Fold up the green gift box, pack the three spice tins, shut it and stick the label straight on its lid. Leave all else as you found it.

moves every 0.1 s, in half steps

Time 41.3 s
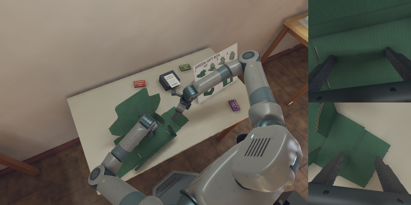C559 R547777395485599500552508585073e630674419 L497787354497600503579500561122e449728284

R533512511486562477506
R527528512491542483500
R523542510
R513548507498510496500
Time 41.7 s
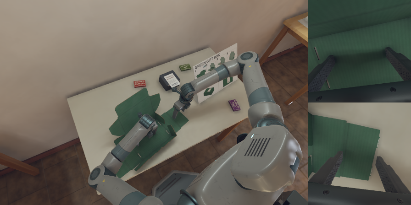C559 R552780397494600497574507567079e629676419 L497787354497600503579500561122e449728284

R506544502
R498532498
R494520494
R487512489
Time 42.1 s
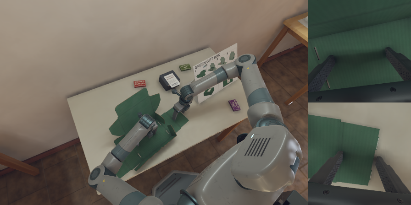C559 R553787398495600496576506565079e628680418 L497787354497600503579500561122e449728284

R483506485e472504502
R481502483
R483500485
R489492489
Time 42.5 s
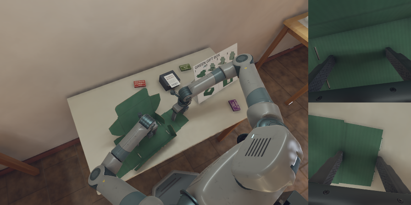C559 R551787397497600497576504565080e625679419 L497787354497600503579500561122e449728284

R493486492
R502488500
R509494507
R511504507
